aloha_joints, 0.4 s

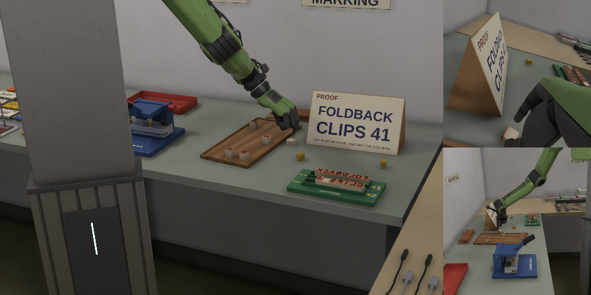R joints -3 35 60 -77 142, 260 -583 55, 15 -22 -96, -78 -62 2, 16, tips 15 25 125, 15 69 125, 6 44 74, -10 40 66. Torso joints 924. Base. Camera -1520 -158 813, 91 -11 -41, -15 -99 -6
[-0.060, 0.616, 1.040, -1.349, 2.481, 0.17, 0.015, 0.025, 0.125, 0.015, 0.069, 0.125, 0.006, 0.044, 0.074, -0.010, 0.040, 0.066, 0.924, 0.000, 0.000, 0.000]

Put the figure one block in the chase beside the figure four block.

[0.021, 0.598, 0.936, -1.389, 2.570, 0.17, 0.015, 0.025, 0.125, 0.015, 0.069, 0.125, 0.006, 0.043, 0.074, -0.010, 0.041, 0.065, 0.924, 0.000, 0.000, 0.000]
